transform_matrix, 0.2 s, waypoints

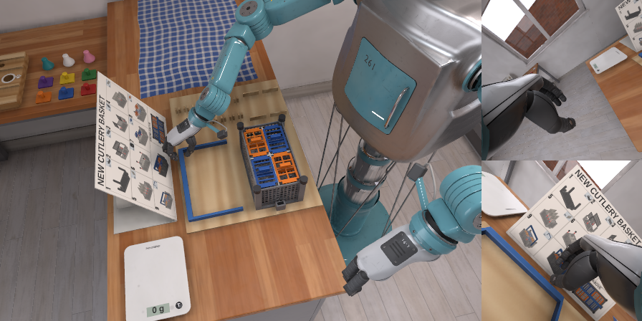R 628 -210 103, 14 -2 -99, 98 -17 14, 22, tips 15 28 124, 21 65 125, 4 66 125. L 480 390 393, 0 0 -100, -100 1 0, 40, tips 15 -19 124, 21 -74 125, 4 -74 125. Base. Camera 731 475 1027, -23 -51 -83, -88 47 -5
right matrix: 0.174 0.975 0.138 0.628 0.985 -0.172 -0.025 -0.210 0.000 0.140 -0.990 0.103; gripper: 0.022; thumb: 0.015 0.028 0.124; index: 0.021 0.065 0.125; middle: 0.004 0.066 0.125
left matrix: -0.010 -1.000 0.001 0.480 -1.000 0.010 -0.002 0.390 0.002 -0.001 -1.000 0.393; gripper: 0.040; thumb: 0.015 -0.019 0.124; index: 0.021 -0.074 0.125; middle: 0.004 -0.074 0.125
base: 0.000 0.000 0.000

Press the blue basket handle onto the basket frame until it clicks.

right matrix: 0.250 0.957 0.148 0.630 0.968 -0.248 -0.036 -0.211 0.002 0.152 -0.988 0.073; gripper: 0.023; thumb: 0.015 0.027 0.124; middle: 0.004 0.065 0.125
left matrix: -0.010 -1.000 0.001 0.480 -1.000 0.010 -0.003 0.390 0.003 -0.001 -1.000 0.393
